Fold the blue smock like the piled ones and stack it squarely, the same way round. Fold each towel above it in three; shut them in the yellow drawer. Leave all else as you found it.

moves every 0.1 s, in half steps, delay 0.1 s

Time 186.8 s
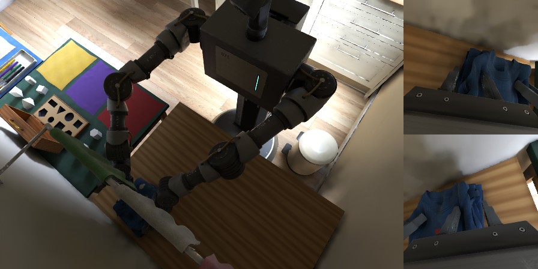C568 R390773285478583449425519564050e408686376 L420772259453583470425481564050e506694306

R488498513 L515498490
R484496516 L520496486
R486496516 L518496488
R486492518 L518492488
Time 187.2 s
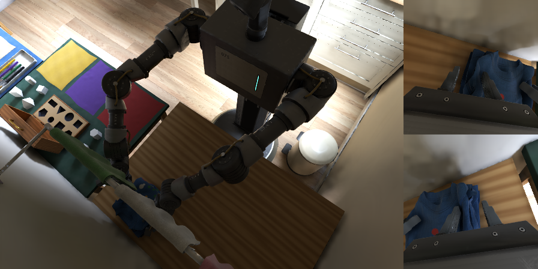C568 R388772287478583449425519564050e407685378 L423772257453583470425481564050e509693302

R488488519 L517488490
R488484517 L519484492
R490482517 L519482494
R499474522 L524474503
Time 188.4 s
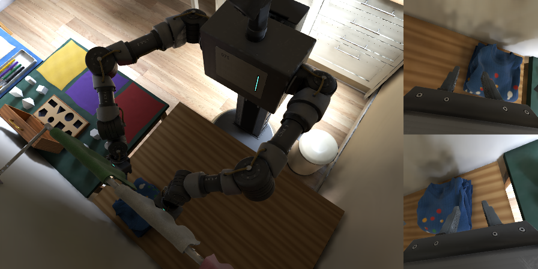C568 R391757303479583449423518561050e396672392 L438757265455583468423482561050e525673286

L507496509500498498500
hold
hold
hold
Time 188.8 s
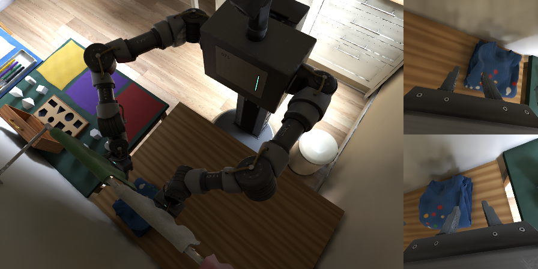C568 R392756304479584449422518560050e396669394 L439756267456584467422483560050e525670286

R506492517491500491490 L508492515507500511490
R510484532480502481500 L515484528513498524500
R511480542475502477500 L518480534518498531500
R513480540475502475500 L516480536518498531500
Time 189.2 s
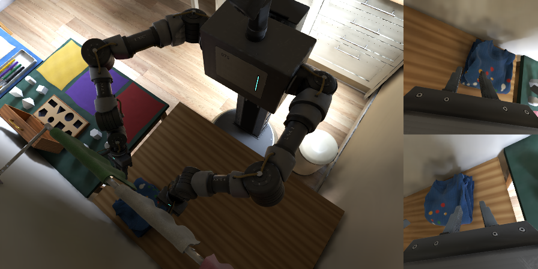C568 R393754308486581443425529559040e392670401 L441754271448580471424472558040e530671282

R511480538477502475500 L516480534519498529500
R511480538477502475500 L518480532519498529500
R511478538475502475500 L518480532518498531500
R511480540475502473500 L518480534518498531500
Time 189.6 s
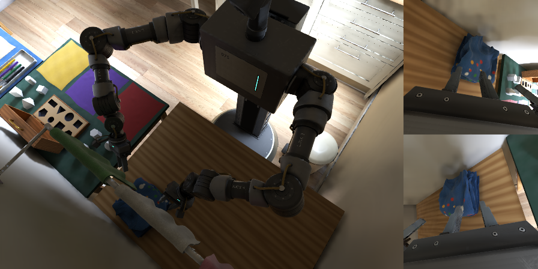C568 R395750316498572430432550554040e386675419 L444750278433572480431450552040e544674274

R511478540475502475500 L518478534518500531500
R511478540477500475500e494518550 L518478534519500529500e559532481
R509478537477500475500e497522574 L518478532519498529500e556534485
R507474537474502479500e501530575 L518478531517498528500e552542490
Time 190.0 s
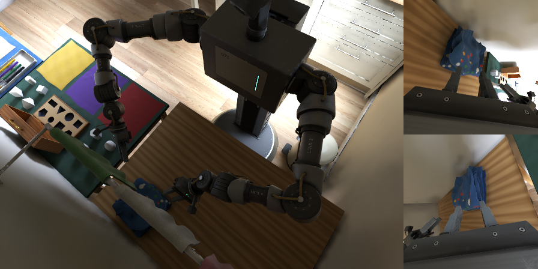C568 R397745323509558419444570544040e383680435 L448745285420558487443430543040e557681270

R503474537475502493500 L515472524500500528500e543540493
R498464530472500511500 L512464520483502526500
R497462526471498521500 L512462518473502523500
R497462526469498522500 L512462516471500523500
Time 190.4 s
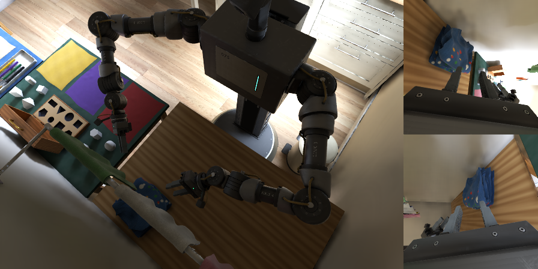C568 R398739330509543410445577531040e384684449 L451739290410542486457422546040e566688268

R497462526469500522500 L510462515469500522500
R497462528471500523500 L512462516471500523500
R497460528471500523500 L512460516471500525500
R499460528471500523500 L512460516471500525500
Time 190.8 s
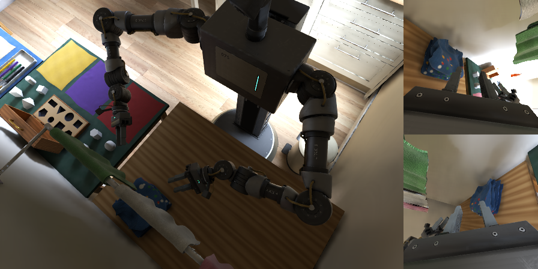C568 R397732335505527404434573517040e386688459 L453732292406527480466427559040e570695268

R499460528471500523500 L512460516471500525500e500558514
R497460526469500522500 L510458515469500524500
R490460517471500523500 L505458507469500522500
R487458504471500521500 L499458494471500523500
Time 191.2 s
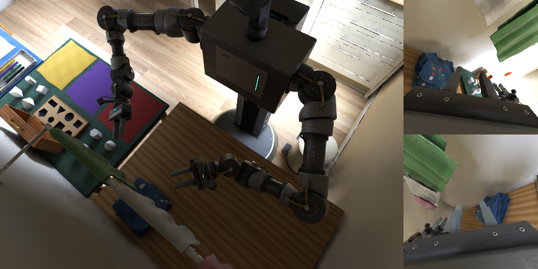C568 R397723341502504400422562501040e387691466 L456723296403505476479437575040e571706271

R484456496471500521500 L494456487473500523500
R487458492473500521500 L494458487473500523500
R487458494473500521500e495508475 L495458489473500523500
R486456496471500521500e495510475 L495456489471500523500
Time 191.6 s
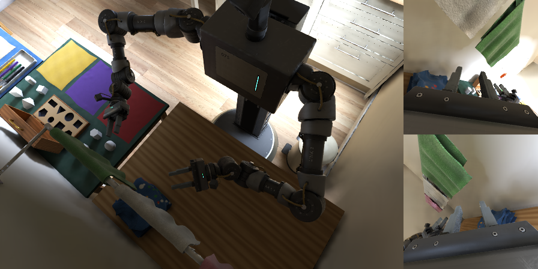C568 R393714341503486401413549491040e388694464 L455714293404485477487450586040e571712272

R484456496471500521500 L495456489473500523500
R486460496473500519500 L495460489475500521500
R492476499484500512500 L497476494484500512500
R498488500493500505500 L500488498493500505500
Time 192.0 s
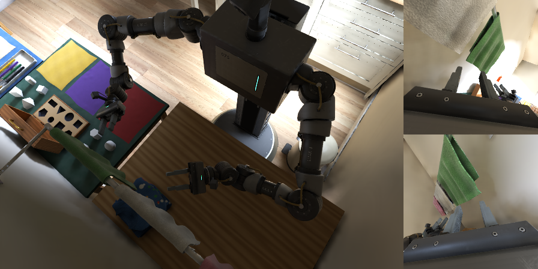C568 R391706340506468405408534482040e387696460 L454706291407468482493466594040e570714273

hold
hold
hold
R489496472496492501500 L463494491496508503500e474480497
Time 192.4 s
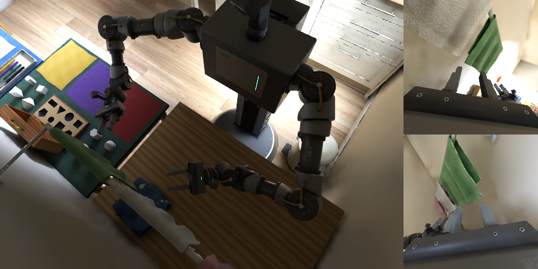C568 R391705340506467406407533482040e387697459 L454705291407467482494467594040e570714273

R481492445493482505500 L428486483491516505500
R475490428491478507500 L406482476491522507500
R474492432491480507500 L412488477493522505500
R485492458493488505500 L445490487496514503500
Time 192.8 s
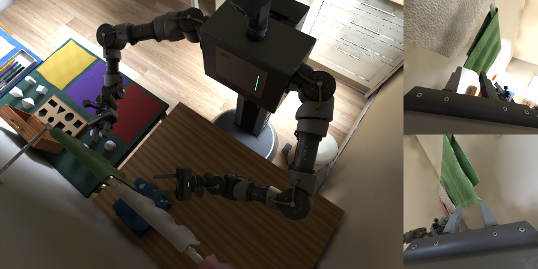C568 R387704330518463409409529470040e386699449 L440703288408462494505471596040e561710273

hold
R504498502500500500500 L502496502
hold
hold
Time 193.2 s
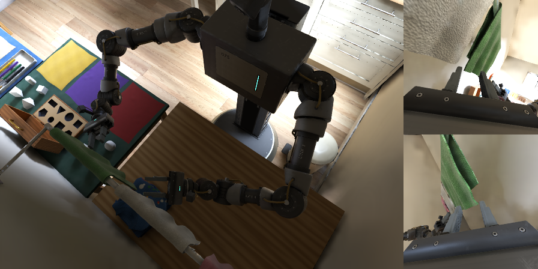C568 R386703326522461411410527466040e386701442 L436702287408461498510473596040e556708274

hold
hold
R500498500 L500500500
hold
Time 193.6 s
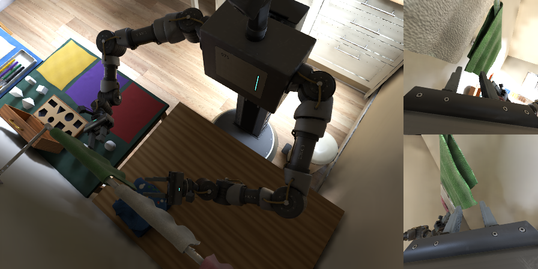C568 R386703326522461410410527466040e386701443 L435702287408461498510473596040e556708274

R498500498
hold
hold
hold
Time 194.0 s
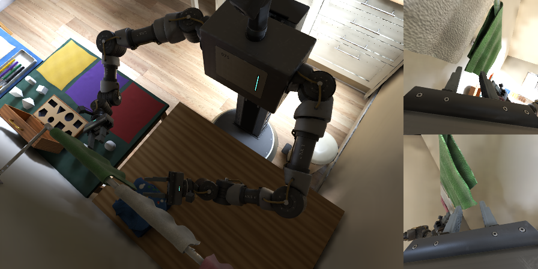C568 R385703326522461410410527466040e386701442 L435702286408461498510473596040e556708274

R506494487 L488496500
R507490473 L474492501
R509488463 L464488499
R507488463 L464488499
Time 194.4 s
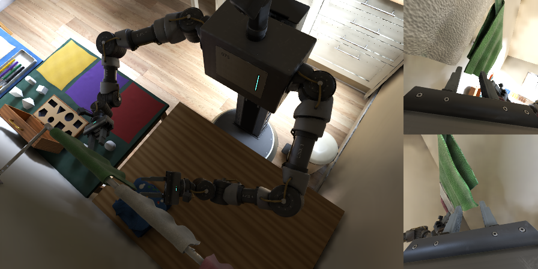C568 R386702322522461410410527466040e386701440 L432701287408461498510473596040e554708275

R509488463 L466486502
R508488467 L470488500
R506492481e499490478 L480492500
R501496492e499494492
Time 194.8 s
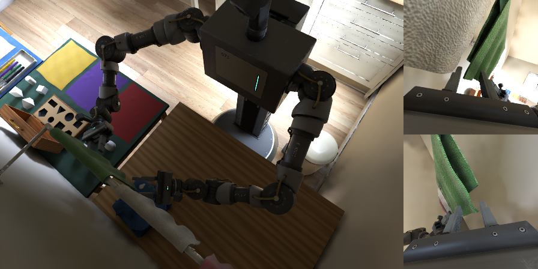C568 R388700315522461411410527466040e386701434 L425699287408461498510473596040e548707277

Re500500500 L500500500
hold
hold
hold
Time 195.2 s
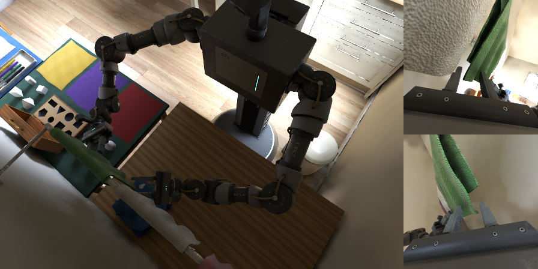C568 R388700315522461410410527466040e386700433 L424698287408461498510473596040e547707277

hold
R502498500 L502500500
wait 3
R502500500500500500493 L500500500498500500493
hold
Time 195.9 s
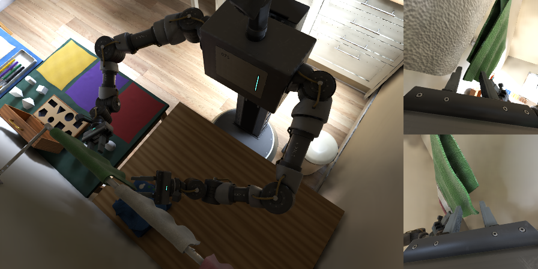C568 R388700315522461410410527466040e386700433 L425698287408461498510473596040e547707277

R500500502500500500493 L502498500500500500500
R500498502500500500493 L502498500500500500493
R500498500
R502498498500500500493 L500500502500500500493
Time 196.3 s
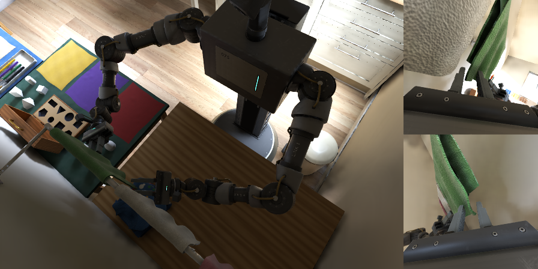C568 R388700315522462410410527466026e386700433 L425698287408462498510473596026e547707277

hold
R500500500500500500493 L500500500500500500493
Le496494500
R500500500500500500496 L500500500500500500496
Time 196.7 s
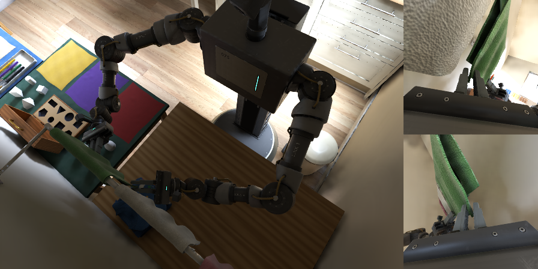C568 R388699315522462410410527466012e386700433 L425698287408462498509473596012e547707277

hold
R500500500500500500497 L500500500500500500497
hold
hold
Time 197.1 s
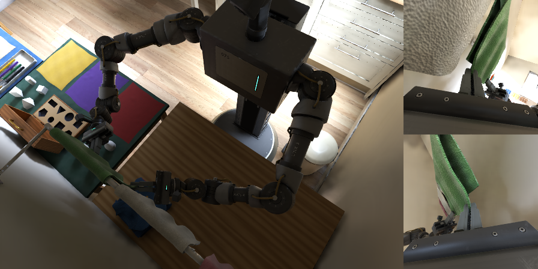C568 R388700315522462410410527466003e386700433 L425699287408462498509473596003e547706277

hold
R502500500500500500497
hold
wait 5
R512500518509500493500 L514500516511500493500
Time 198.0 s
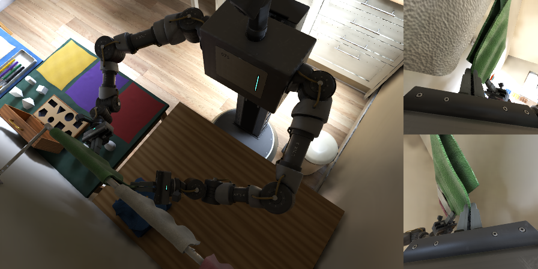C568 R388700315522462410410527466003e386700433 L425699287408462498509473596003e547706277

R522500533520500486500 L526502532520500486500
R531500544525500481500 L535502543525500481500
R534500547525498481500 L537502543525502481500
R533502544525498481500 L535506541525502481500e526478485
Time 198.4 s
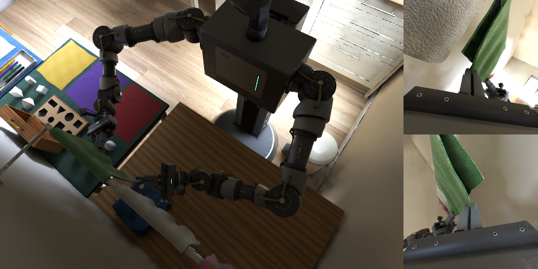C568 R393700321518471406413540471003e385695442 L430699293404471494506460592003e551705275

R529502542527500481500 L533508538525500481500
R529504540525500481500e503460559 L531508540525500481500
R531502542525500481500e505462555 L533504540525500481500
R529498540527498481500e509468554 L532500538527500479500
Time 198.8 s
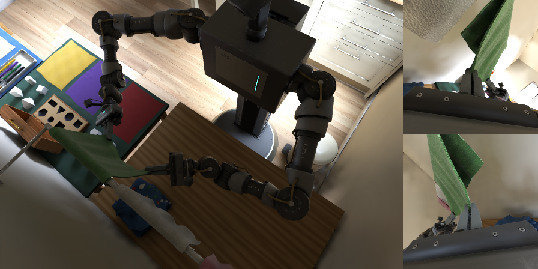C568 R399700330516485402420555479003e385689455 L436700301402485490500445583003e557701272

R528496536529498477500 L528496536529500477500
R526494533529498477500 L526494533529502477500
R528496534529500477500 L526498535527502477500
R528494534529500477500 L526494535529500477500
